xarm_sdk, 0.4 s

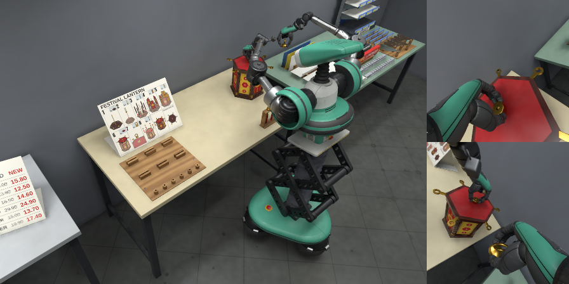R 576 -353 302, 0 1 -100, 85 52 1, 23, tips 15 27 124, 24 64 125, 6 65 125, -11 43 56, -22 42 51. L 652 -140 229, 1 -1 -100, -98 21 -1, 22, tips 15 -28 124, 23 -63 125, 6 -67 125, -10 -43 56, -22 -42 51. Base. Camera -646 1263 1323, 55 -47 -69, -63 -77 3
right.set_servo_cartesian([575.7, -353.0, 302.0, 179.7, -0.4, 121.7])
right.set_gripper_position(204)
right.move_thumb(15.3, 27.0, 123.9)
right.move_index(24.0, 64.5, 125.1)
right.move_middle(6.3, 65.4, 124.9)
right.move_ring(-10.5, 43.1, 56.1)
right.move_little(-21.9, 41.6, 51.0)
left.set_servo_cartesian([651.7, -140.2, 229.2, -179.1, -0.7, -102.2])
left.set_gripper_position(194)
left.move_thumb(14.7, -28.1, 124.3)
left.move_index(23.1, -63.5, 125.2)
left.move_middle(6.4, -66.6, 124.8)
left.move_ring(-9.8, -43.3, 55.8)
left.move_little(-22.1, -42.0, 51.0)
base.move(0.0, 0.0, 0.0)

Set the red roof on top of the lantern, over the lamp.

right.set_servo_cartesian([576.0, -352.9, 302.0, 179.7, -0.4, 121.7])
right.set_gripper_position(72)
right.move_thumb(15.5, 41.9, 119.9)
right.move_index(23.2, 58.6, 123.1)
right.move_middle(6.0, 56.4, 121.1)
right.move_ring(-10.8, 43.4, 55.9)
right.move_little(-21.3, 40.9, 51.4)
left.set_servo_cartesian([651.1, -141.3, 231.7, -179.8, -0.3, -100.7])
left.set_gripper_position(63)
left.move_thumb(14.7, -44.1, 119.4)
left.move_index(22.0, -57.5, 123.2)
left.move_middle(6.0, -55.6, 120.8)
left.move_ring(-9.8, -43.5, 55.5)
left.move_little(-21.8, -41.7, 51.6)
base.move(0.1, 0.2, 0.0)
